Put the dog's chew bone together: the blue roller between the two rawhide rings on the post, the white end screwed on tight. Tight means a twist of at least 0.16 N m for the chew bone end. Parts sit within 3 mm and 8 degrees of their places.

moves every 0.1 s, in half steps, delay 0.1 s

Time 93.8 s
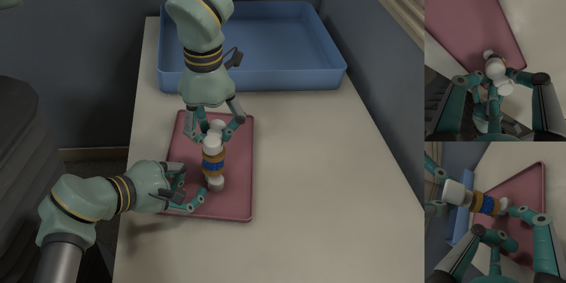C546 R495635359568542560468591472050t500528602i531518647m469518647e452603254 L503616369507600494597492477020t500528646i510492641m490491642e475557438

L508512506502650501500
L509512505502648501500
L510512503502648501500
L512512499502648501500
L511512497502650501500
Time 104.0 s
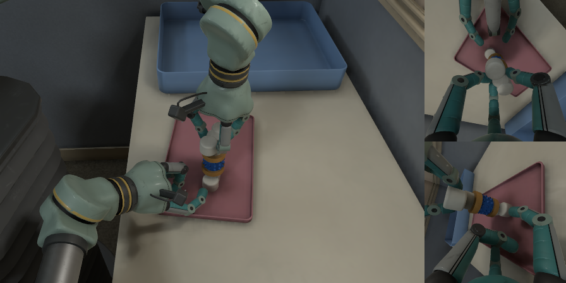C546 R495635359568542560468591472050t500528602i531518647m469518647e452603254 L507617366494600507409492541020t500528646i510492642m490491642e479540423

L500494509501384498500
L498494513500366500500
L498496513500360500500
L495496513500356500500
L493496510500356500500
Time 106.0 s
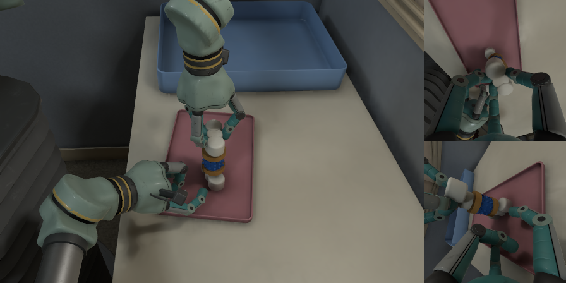C546 R495635359568542560468591472050t500528602i531518647m469518647e452603254 L502617368508600498596493527020t500528646i510492642m490491642e476556436

L502496487501354498500
L505496489501354498500
L507496490501356498500
L509496491500356500500
L510496494500360500500
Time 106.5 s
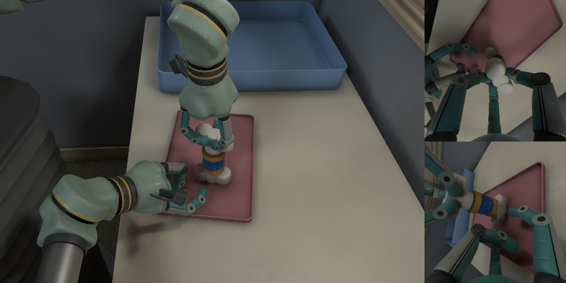C546 R495635359568542560468591472050t500528602i531518647m469518647e452603254 L504617366506600506529492595020t500528646i510492642m490491642e479560430

L508496497500374500500
L507498499501396498500
L503506499501432498500
L500514500500464500500
L498514499
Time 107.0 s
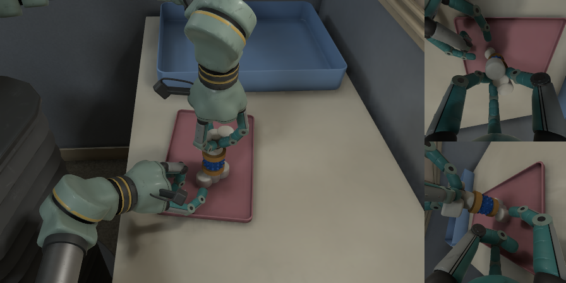C546 R495635359568542560468591472050t500528602i531518647m469518647e452603254 L505617366500600509458492591020t500528646i510492642m490491642e481565426

L496512498500496500500
hold
hold
hold
hold
R509506509500506500500
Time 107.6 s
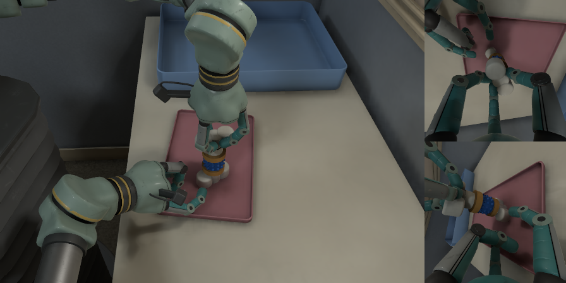C546 R495635359568542560468591472050t500528602i531518647m469518647e452603254 L506617365501600509452492588020t500528646i510492641m490491642e481566425

R519514521500510500500
R527522532500514500500
R532524534498514499500
R532520530
R527516523
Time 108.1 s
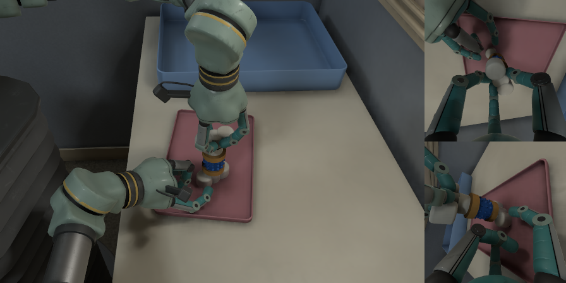C546 R499638363572542556467591474050t500528602i531518647m469518647e453606261 L506617365501600509452492588020t500528646i510492641m490491642e481566425

R518508514500502500500
hold
hold
hold
hold
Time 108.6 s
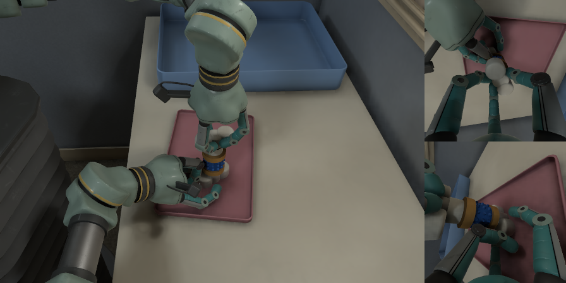C546 R503640366573542554466591475050t500528602i531518647m469518647e454607265 L506617365501600509452492588020t500528646i510492641m490491642e481566425

Ri494496502m506496502
hold
Ri493496501m507496501
Ri490495499m510495499
Ri490494498m510494498
hold
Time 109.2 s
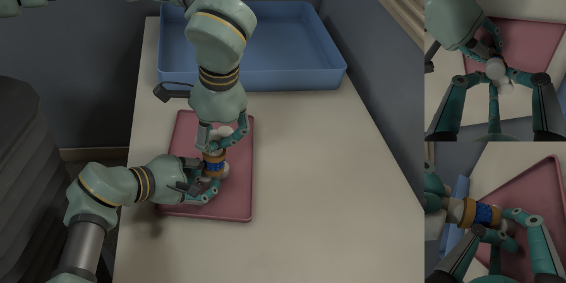C546 R503640366573542554466591475035t500528602i521512648m479512648e454607265 L506617365501600509452492588020t500528646i510492641m490491642e481566425

Ri493496498m510494497
Ri489495497m511494497
Ri488495496
Ri487495495
Ri485495493
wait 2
L493510501499526502500
L491510500499554502500
L488512501500588500500
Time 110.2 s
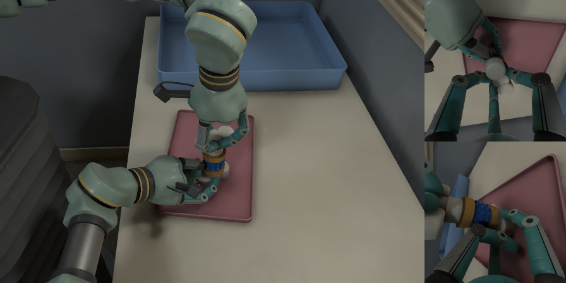C546 R503640366573543554466590474031t500528602i518509648m480510649e454607265 L506617365501600509454492589020t500528646i510492641m490491642e481566425

L486512502500612500500
L485512503500628500500
L484512505501636503500
L485512508501638503500
L487512509502638501500
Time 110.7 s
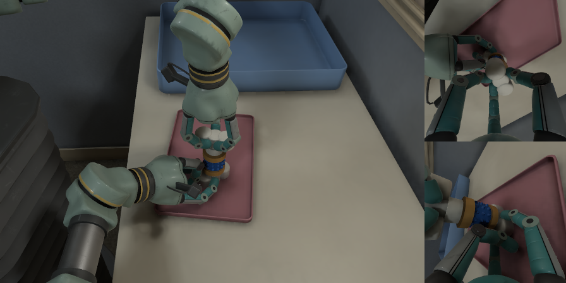C546 R503640366573543554466590474031t500528602i517510647m479510649e454607265 L504618366507600506523492597020t500528646i510492641m490491642e479562429

L488512510502638501500
L490512511502638501500
L494512512501638503500
L495512513501638503500
L497512514501638503500
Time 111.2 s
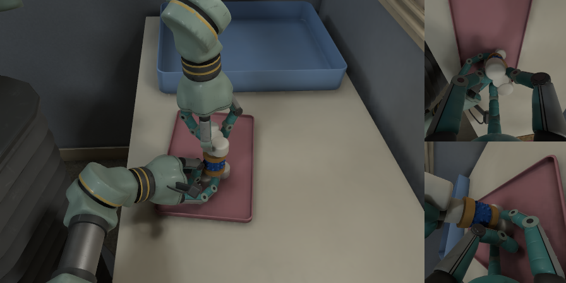C546 R503640366573543554466591474031t500528602i517510647m479510649e454607265 L503618367510599500588491547020t500528646i510493641m490491642e477557435

L498512513502636501500
L500512509502626501500
L501512507502612501500
L502510505502596501500
L502512505502582501500
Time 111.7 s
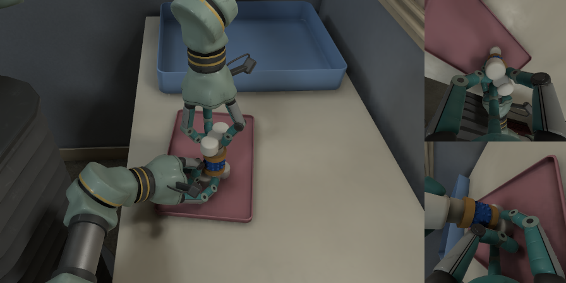C546 R503640366573543553466591474032t500528602i517510647m479510649e454607265 L503618369506600492588492454020t500528646i510492641m490491642e474554439

L500512504502572501500
Ri498498499 L499512502502564501500
Ri496496499 L499510502502558501500
Ri494494498 L497510501502554501500
Ri491492497 L497512501502550501500
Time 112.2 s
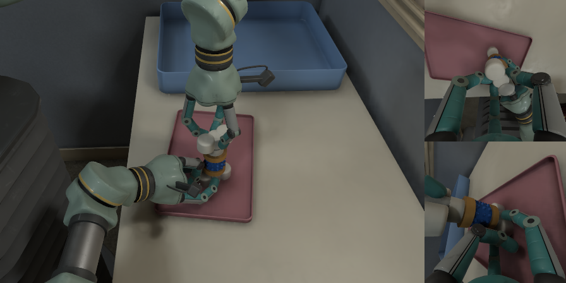C546 R503640366573542553466591475032t500528602i518511647m479508649e453607265 L504618370502600491557492418020t500528646i508492641m489492642e474552439

Ri490492496 L497512501502546501500
Ri489492495 L497512501502542501500
L496512500502536501500
L496510500502526501500m503516495
hold
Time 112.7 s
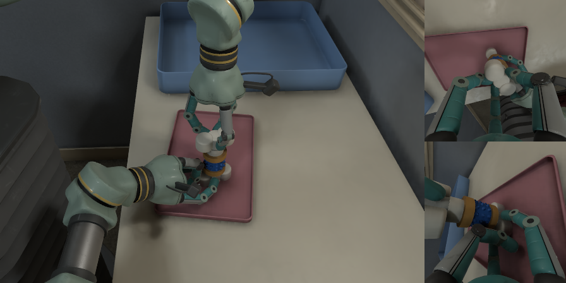C546 R503640366573543553466590475032t500528602i517510647m477507650e453608265 L505618370499600491532491406020t500528646i506491641m487493642e474551438

hold
hold
hold
hold
Ri507504499m491505500 Lm505516494
Ri506503499m492504500
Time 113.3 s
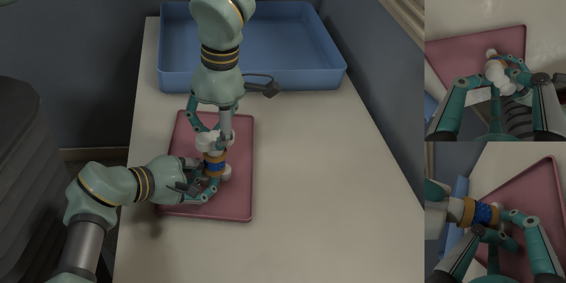C546 R503640366574543553466590475032t500528602i517510647m477507650e453608265 L505618370499600491528491404020t500528646i506491641m486493642e474551438

Ri506503498m493504499
Ri508504499m493504500
Ri509505501m498505499
Rm500505498
Rm502504498
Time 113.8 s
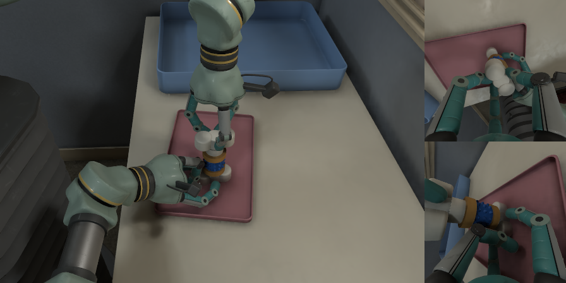C546 R503640366573542554466591475048t500528602i528516645m467513649e454607265 L505618370499600491527492404020t500528646i508492641m488491642e475551438

hold
Rm500502499
Rm500501499
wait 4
L493504501501488503500
L491500500501472503500
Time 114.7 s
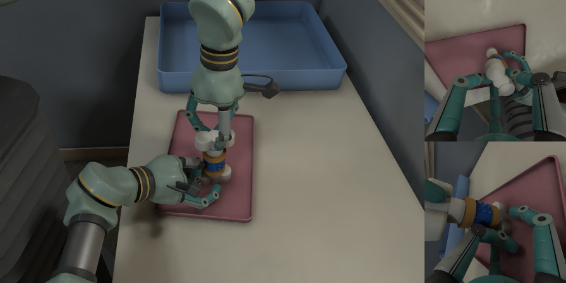C546 R503640366573542554466591475051t500528602i531518647m469517647e454607265 L505618370499600491526492404020t500528646i508492641m488491642e475551438

L489496499502452501500
L489496499500438500500
L491498500500444500500
L492498498500458500500
L495498497500476500500
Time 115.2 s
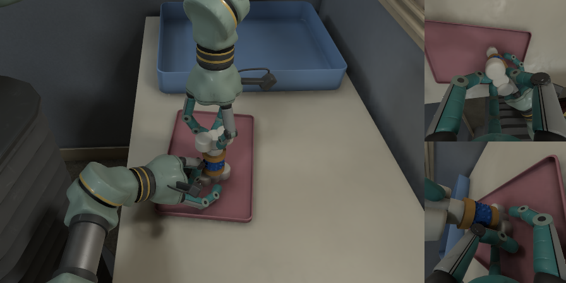C546 R503640366573542554466591474051t500528602i531518647m469518647e454607265 L504618370501600491554492416020t500528646i510492641m490491642e474552439

hold
hold
hold
hold
R487490491 L498500499t500485495i503505500m501508498
R473482482 Lt500499500i499500500m501500500
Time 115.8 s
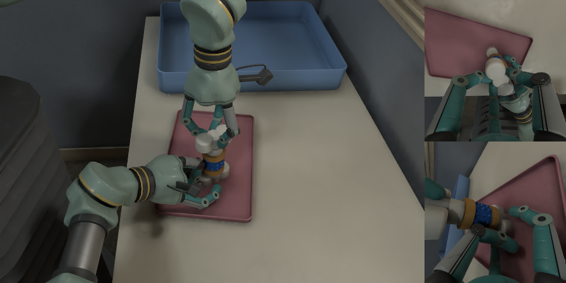C546 R503640366573542554466591474051t500528602i531518647m469518647e454607265 L504618370502600491562492422020t500528646i510492642m490491642e474552439

R456468468 Lt500502500i501499500m499499500
R444456460 Lt500503499i503499500m497499500
R433442450 Lt500503499i505499500m495499500
R427430445 Lt500507500i515494503m485494502
R420422441 Lt500514501i524489505m476490504
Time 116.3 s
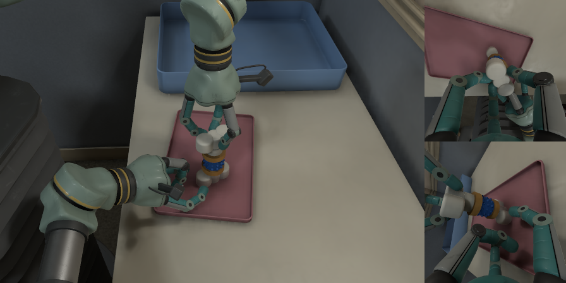C546 R495634360573542554466591474051t500528602i531518647m469518647e452607259 L504618370502600491562492422026t500532645i511490641m489489642e474552440

R418420440 Lt500510501i520491504m479492504
R416420439 Lt500503500i511495502m488496502
R429428446 Lt500497500m496499501
R449450463 Li502499500
hold
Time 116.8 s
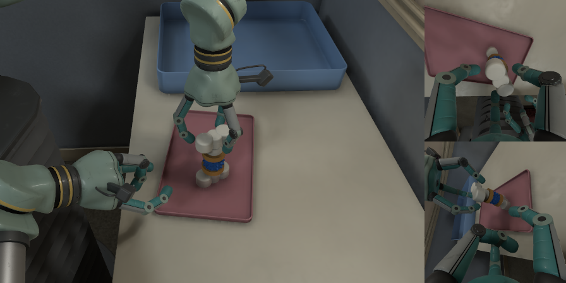C546 R479619349573542554466591475051t500528602i531518647m469518647e449603249 L504618370502600491562492422064t500542646i533480646m466480646e474553440

hold
hold
hold
hold
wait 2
L496496498
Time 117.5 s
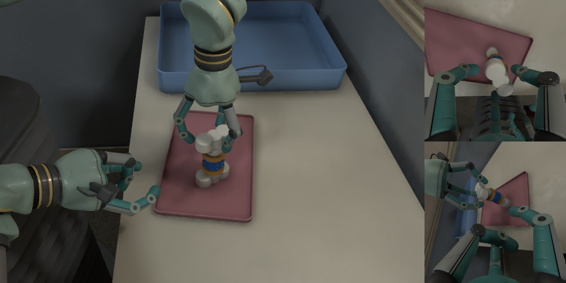C546 R476616346573542554466591475051t500528602i531518647m469518647e449603248 L504618370502600491562492422064t500540646i535480646m465480647e474552439

hold
L497496496
hold
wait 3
L496478500
L496458500
